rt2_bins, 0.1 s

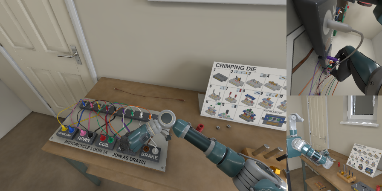R 357 173 908, 9 88 -46, -99 11 2, 0, tips 17 35 107, 19 54 109, 7 44 63, -10 43 56, -22 42 51. Base. Camera 133 18 1430, 70 18 -69, 24 -97 0

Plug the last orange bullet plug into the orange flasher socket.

0 128 128 127 128 128 128 255 128 128 128 128 128 128 128 129 128 128 128 128 128 128 128 128 128 128
